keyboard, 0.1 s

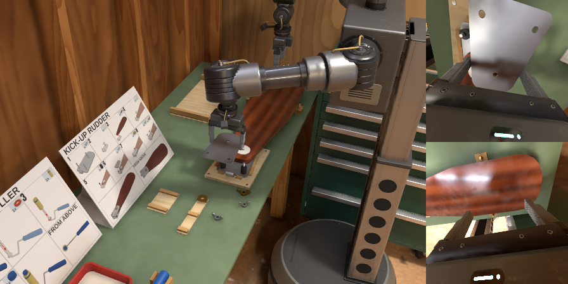R 283 921 1833, 0 100 0, 33 0 95, 110. L 54 1022 1391, -1 100 0, -92 -1 39, 103. Base. Camera 1124, 0 59 81, 100 0 0

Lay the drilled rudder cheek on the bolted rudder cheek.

L> d14 f5 w5 x10
